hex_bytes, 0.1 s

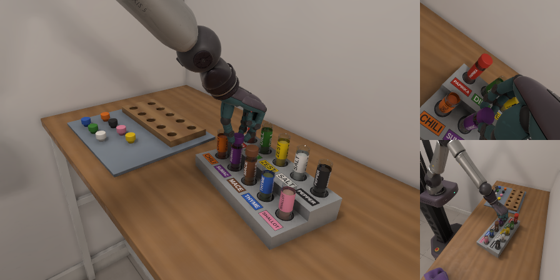R 71 318 599, 1 100 0, 83 -1 55, 17, tips 16 28 124, 27 60 125, 5 60 125, -10 43 56, -22 42 51. Base. Camera 435, 1 48 88, 100 -2 0

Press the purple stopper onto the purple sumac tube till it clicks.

8007FE818800800800F97800800800800800800800800800800800800800800800800800800
